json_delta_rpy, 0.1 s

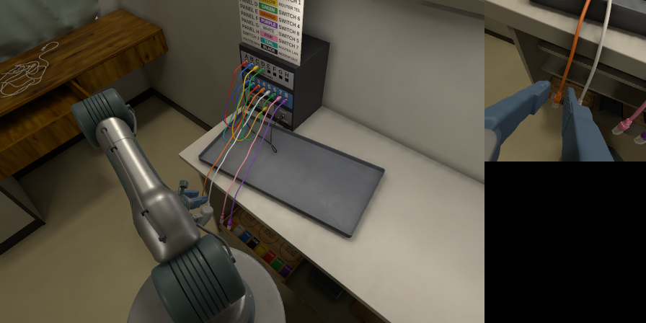R 281 413 690, 70 13 -71, 15 -99 -4, 27. Base. Camera -10 -210 1681, 40 49 -77, 70 -71 -9

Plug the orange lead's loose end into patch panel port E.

{"arm": {"position": {"x": 4.0, "y": 0.7, "z": -4.2}, "rotation": {"roll": -0.1, "pitch": 0.0, "yaw": 0.1}}}
